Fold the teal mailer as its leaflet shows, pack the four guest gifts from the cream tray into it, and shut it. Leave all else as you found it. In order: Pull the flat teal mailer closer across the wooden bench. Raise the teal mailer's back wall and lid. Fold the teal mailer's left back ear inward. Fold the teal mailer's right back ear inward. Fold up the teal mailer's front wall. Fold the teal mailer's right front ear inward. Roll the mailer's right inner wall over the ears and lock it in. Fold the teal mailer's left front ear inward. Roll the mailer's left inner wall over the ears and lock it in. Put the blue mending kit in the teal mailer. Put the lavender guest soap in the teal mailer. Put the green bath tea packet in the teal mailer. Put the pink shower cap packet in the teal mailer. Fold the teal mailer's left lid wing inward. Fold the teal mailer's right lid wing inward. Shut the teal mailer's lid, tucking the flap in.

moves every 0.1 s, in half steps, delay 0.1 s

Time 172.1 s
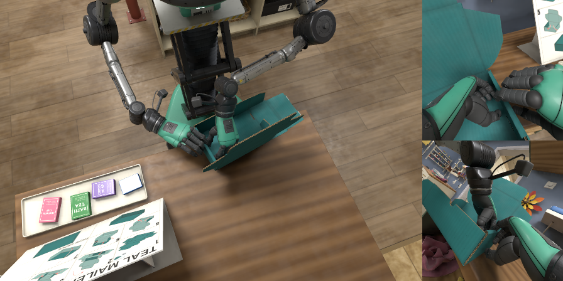C569 R492688321561574470566432467024t515529624i523576626m504560625r488565622l473567609e408659414 L504694319464591481456501590031t515475625i521429626m504431626r487431622l473428609e580642400

Rm514534503
Li502507499
Lt500503500i502504499m500497500r498486502l500498500
R513516509 L498510505502502504500t500505500i502501499m500495500r498482502l500495500
R511516508 L503506507502498504500i502500499r498481502
R507516506 L512504507502494504500i501499499r498481501
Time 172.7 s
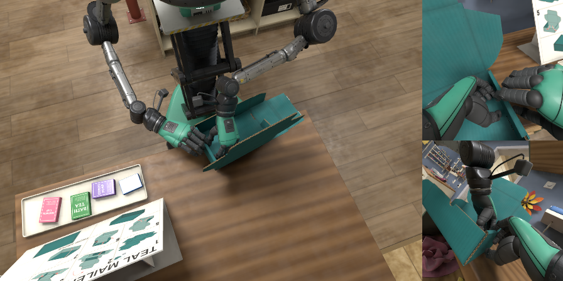C569 R492688321561574470566432467024t515529624i523576626m504560625r488565622l473567609e408659414 L504694319464591481456501590033t515478625i522430625m504428626r487429622l473426609e580642400

R504516503m514533503 L519502507503492501500i501498499
L520498506504492498500t500506500i499491500m500494500r499486499l500494500
L514492507504492498500t500512500i498486501m500489500r499484498l500489500
L505480511503490496500t500512500i498486501m500489500r500491498l500492500e502494495
Rm514530502 L501470513504490494500r501496499
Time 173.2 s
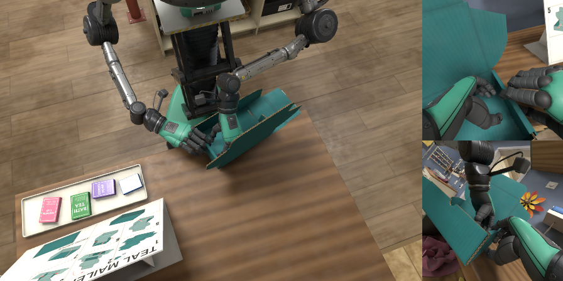C569 R493688322561574471567433468026t515529624i523577626m504563626r488565622l473567609e408659414 L507693322466592480450500586048t515485625i522422625m503421626r486407622l473418610e581643402

L498462510506492493500r501500500l500498500
L497462508507494492500r501506500l500498500
Ri497460487 L497462504506498490500r501509500l500498500
Rm513528502 L496460497506500490500l500499500
L496460495506500490500r500505500
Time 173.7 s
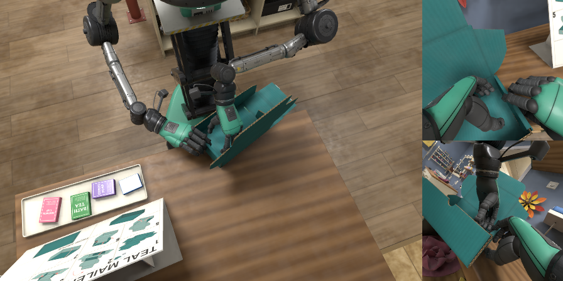C569 R493688322561574472567433468026t515529624i523577626m504565626r488565622l473567609e408659413 L508685324473594481444500583064t515493625i521414625m503414626r487408621l473412609e580641398

L494464496506500490500
L491474495
Rm512527502 L492486493503500496500
L490494494
L489496492e490492489
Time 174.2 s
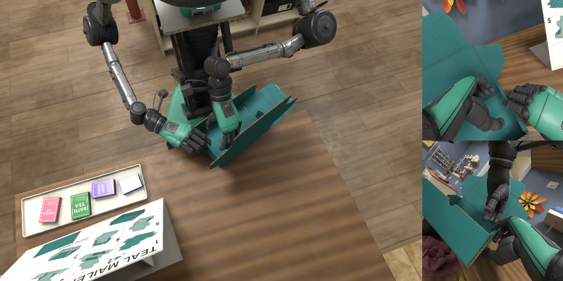C569 R493688322561574472567433468026t515529624i523577626m504565626r488565622l473567609e408659413 L506677323478597485444500583064t515493625i521414625m503414626r487413621l473411609e577638393

L489500492
Rm511527502 L489500492
Ri497459486
hold
hold
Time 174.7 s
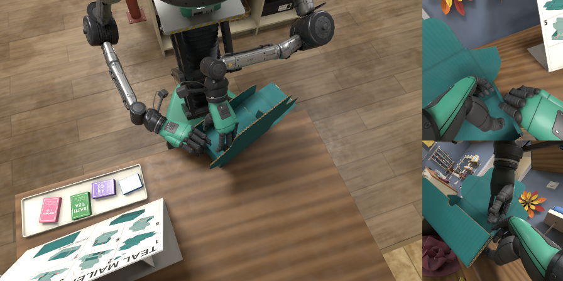C569 R493688322561574472567433468026t515529624i523577626m504564626r488565622l473567609e408659413 L504676322479597486444500583064t515493625i521414625m503414626r487413621l473411609e574637392

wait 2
Rm510527502 L500500500
hold
L500500500
hold
Rm510527503
hold
L498500496502502499500
Rm509527503 L494502492504508494500
L490504487505512491500
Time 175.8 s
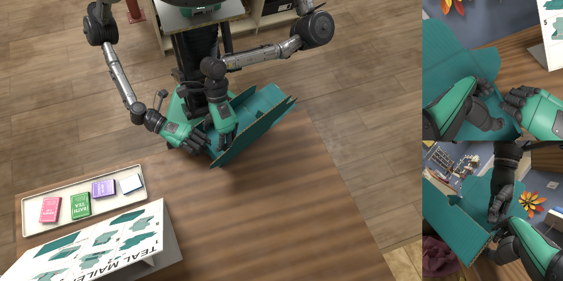C569 R493688322561574472567433468026t515529624i523576626m504564625r488565622l473567609e408659413 L504676322479597486445500583064t515493625i521414625m503414626r487413621l473411609e574637392

L493512490504510494500
L497516495
Rm509526503 L500518500
L500518500
L498520501502500499500
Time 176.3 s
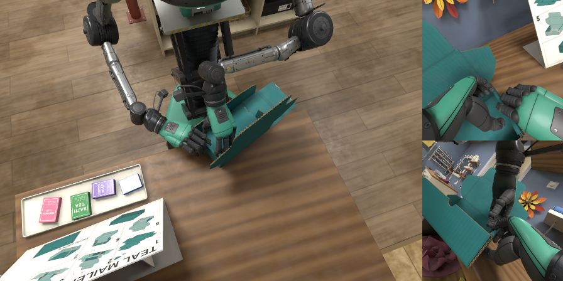C569 R493688322561574472567433468026t515529624i523576626m504564625r488565622l473567609e408659413 L503678321482598488449501586064t515493625i521414625m503414626r487413621l473411609e573636390

L501524502
Rm508526503
hold
L500522500i499501501
R497512499m508526504
Rt500497500i497462487m509529503r500502500l500502500
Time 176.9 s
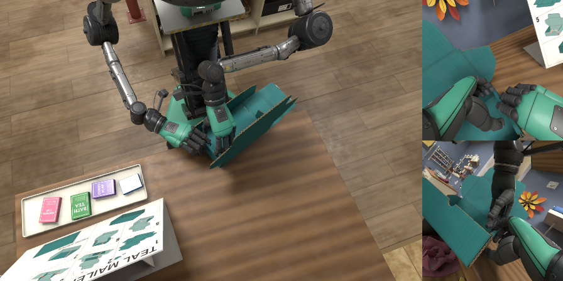C569 R493688322561574472567433468026t515529624i523576626m504564625r488565622l473567609e408659413 L503679321483598486449503586064t515493625i522413625m503414626r487413621l473411609e573637391

R497508499m509530502
R500500500r500502500
R500488500
R501478502t500499500i497463487m509532502r500502500l500502500
R500466500t500498500i497465487m509534501r500502500l500503500
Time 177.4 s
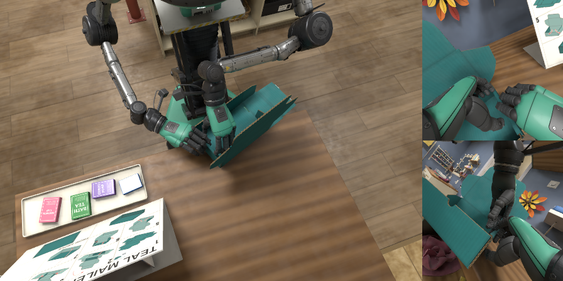C569 R493688322560575472568434468028t515527624i523576626m504564625r488567622l473569609e407658413 L503678321483598486449503586064t515493625i521414625m503414626r487413621l473411609e573637391

R498456501r500502500
R496450500m509533501 Li500499501
R491448500
R479452492t501494500i495475490m511536500r500505500l499505500 Li500498501
R464456484t504495500i495479491
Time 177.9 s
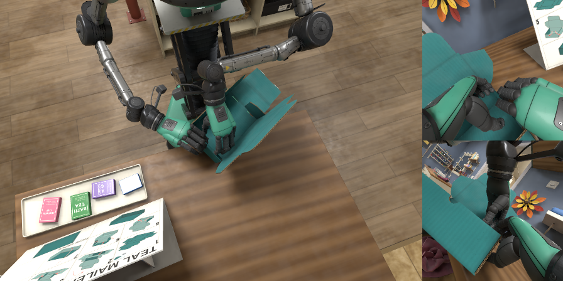C569 R492682321559576473568435467030t511523624i523567624m504568624r488570622l473572609e403656411 L503678320483597485449504586064t515493625i520414625m503414626r487413621l473411609e573637390

R445462473t507495500i495482493
R434466467t509496501i495484494m512527500r500502500 Li499505501l498500500
R443474474t511497501i494485495m513522500 Li500504500l496498499
R468488489t508504500i499503501m500505499 Lr499497501
Rt501515498i502511505m491487500r500499500l500499500 Li500500499r500499500l499499500
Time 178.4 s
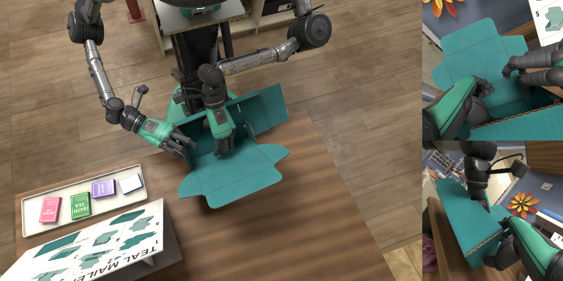C569 R480674316559576473569435469046t515515625i518551619m514601625r487575622l472577609e398653409 L503681321483598489449501586064t515493625i521414626m504414626r487414621l473412610e573637391

Rt499515498i503515505m490484500r500500499l501500500
Rt499513498m494486500r500500499 Ll501500500
Rt499508498i502505501m498492500r500501500
Rt499486501i501512501m499491500r500503501l500503500 L500498500l500499500
R500498504t499484502 L501490497l499498499
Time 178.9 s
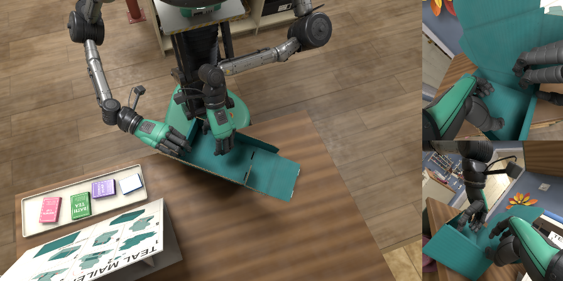C569 R479674315560575473568434469028t516532622i520567624m504585625r487575621l473577609e399653410 L503681321482598490449500586064t515493625i521414625m504414626r487413621l473413610e573637391

R502496510m500495500r500502500 L504482494
R502494514 L505476491
R501492517e489492510 L507472492t500498500i500503500m500503500r500503500l499498499
R501492517 L511470490t500493500i500505500m500505500r500505500l499503499
R504492518 L514472491t500496500i500505500m500505500r500505500l499505499e512482492
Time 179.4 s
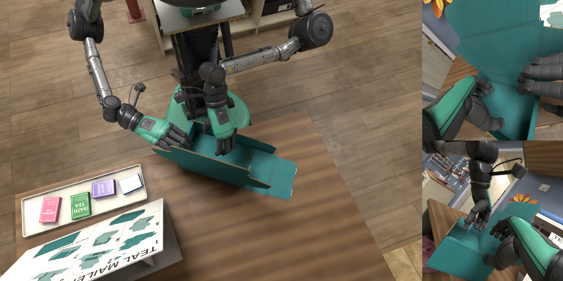C569 R479673318560575473568434469046t515517624i521577625m504578625r487578621l473579609e398653412 L504677319482598490449500586063t515493625i521414625m504414626r487413621l473415610e573636390

R505492520 L523472492t500496500i500505500m500506500r500505500
R507492523 L531470490t500496500i500505500r500505500l500501499
R507494523 L543472488l500501500
R508494523t500503500i500498500m500498500r500497500l499498500 L550474490t500501500i500501500
R508496521501500502500t500504500i500499500m500499500 L557484493500502500500t500496499i500503500m500502499
